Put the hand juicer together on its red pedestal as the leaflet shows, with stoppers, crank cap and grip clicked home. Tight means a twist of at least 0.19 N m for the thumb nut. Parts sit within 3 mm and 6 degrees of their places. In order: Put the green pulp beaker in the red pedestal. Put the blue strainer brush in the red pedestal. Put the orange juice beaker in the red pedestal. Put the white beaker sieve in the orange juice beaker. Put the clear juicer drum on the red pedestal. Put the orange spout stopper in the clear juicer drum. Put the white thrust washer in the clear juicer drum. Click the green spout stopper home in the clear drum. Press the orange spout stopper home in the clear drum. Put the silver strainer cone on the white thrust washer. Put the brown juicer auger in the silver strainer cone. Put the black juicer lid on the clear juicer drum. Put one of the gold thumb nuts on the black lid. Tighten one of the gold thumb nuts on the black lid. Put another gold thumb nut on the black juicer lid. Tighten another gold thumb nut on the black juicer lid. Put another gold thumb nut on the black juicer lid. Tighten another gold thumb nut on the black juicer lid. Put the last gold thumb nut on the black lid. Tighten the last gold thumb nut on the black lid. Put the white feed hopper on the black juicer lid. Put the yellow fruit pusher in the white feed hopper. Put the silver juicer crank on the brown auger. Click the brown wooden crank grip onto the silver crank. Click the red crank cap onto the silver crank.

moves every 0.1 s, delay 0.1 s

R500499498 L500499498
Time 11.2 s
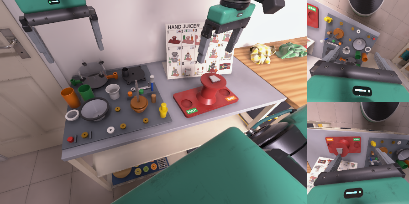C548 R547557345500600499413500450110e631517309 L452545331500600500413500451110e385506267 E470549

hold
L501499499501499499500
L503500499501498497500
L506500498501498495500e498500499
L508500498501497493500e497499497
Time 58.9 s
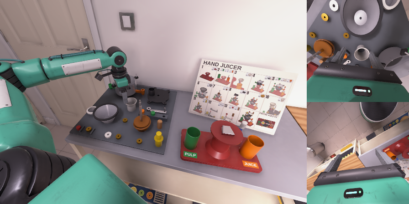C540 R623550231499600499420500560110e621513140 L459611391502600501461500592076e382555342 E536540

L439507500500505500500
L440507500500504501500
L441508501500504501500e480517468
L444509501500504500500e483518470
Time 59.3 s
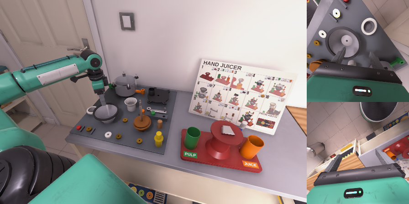C540 R623550231499600499420500560110e621513140 L432614392502600501467500595076e369563326 E536540

L455514500500504500500
L473521500501503501500
L488522500501502501500
L497516499
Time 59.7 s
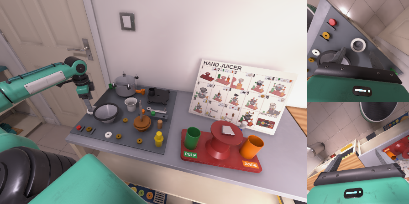C540 R623550231499600499420500560110e621513140 L415623393502600501473499596076e363569315 E536540

L500510499500500500500
L500506499
L500503499
hold
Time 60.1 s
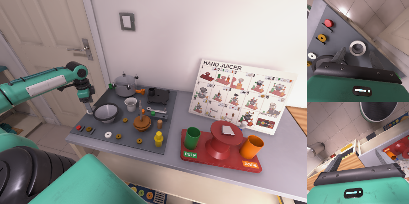C540 R623550231499600499420500560110e621513140 L415627393502600501473499596076e363568315 E536540

hold
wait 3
L501498499
hold
L501499499
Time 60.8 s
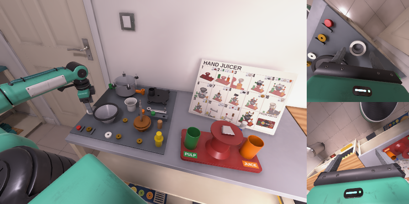C540 R623550231499600499420500560110e621513140 L416627393502600501473499596076e363568315 E536540

hold
hold
L500506499
L500513499
L500513499
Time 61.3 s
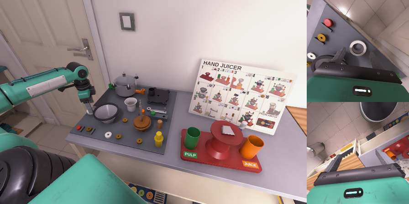C540 R623550231499600499420500560110e621513140 L416628393501600501473499596076e363568315 E536540

L499509499
L499505499
L500503499
hold
